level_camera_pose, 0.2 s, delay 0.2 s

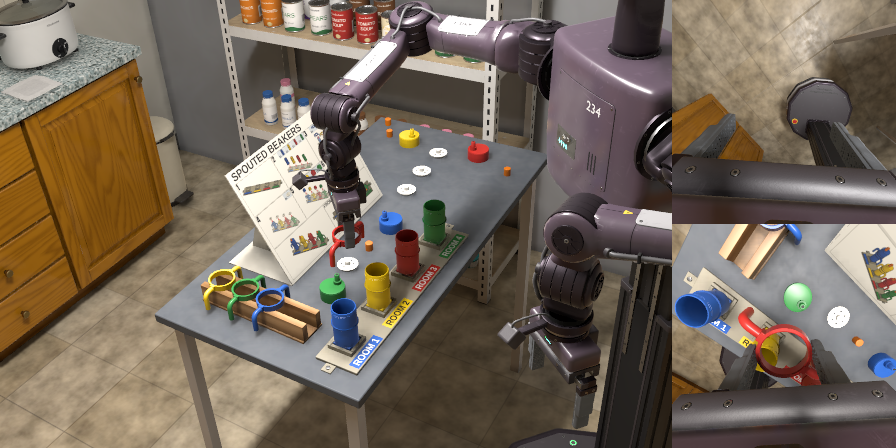R -57 990 1363, -1 100 1, -20 -1 98, 61. L 251 884 800, 0 100 0, -30 0 95, 110. Base. Camera 1183, -5 58 82, 100 8 0
R486747591499600501480499598061 L563721450500600500470500595110 B500500500

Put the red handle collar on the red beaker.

R510745606500600500478500598055
